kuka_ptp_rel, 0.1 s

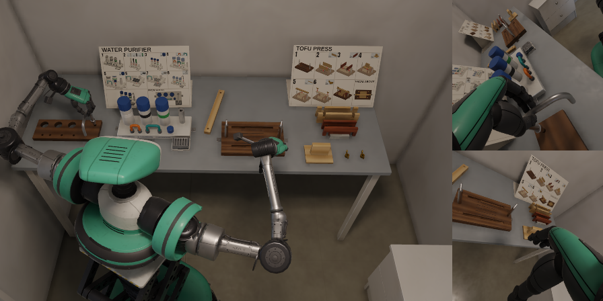R joints 96 81 -55 120 -98 88 -144, 462 -316 306, 0 0 -100, 100 1 0, 96, tips 15 -12 123, 21 106 124, 4 106 125, -13 107 122, -28 104 102. L joints 90 103 -78 90 127 -83 -75, 374 518 168, 1 2 -100, -49 87 1, 7, tips 15 -35 124, 24 -57 125, 7 -57 126, -10 -40 62, -21 -40 56. Torso joints 216. Base. Camera -375 -606 1533, 52 29 -80, 50 -87 1

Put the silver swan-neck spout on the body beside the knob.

R: PTP_REL {A1 0.01, A2 -0.08, A3 -0.01, A4 -0.02, A5 -0.04, A6 0.05, A7 0.04}
L: PTP_REL {A1 0.45, A2 -0.65, A3 2.09, A4 3.06, A5 -0.51, A6 0.05, A7 4.49}
L: GRIP(0.0)
L: SET_ring({ring_x 0.0, ring_y 0.0, ring_z -1.6})
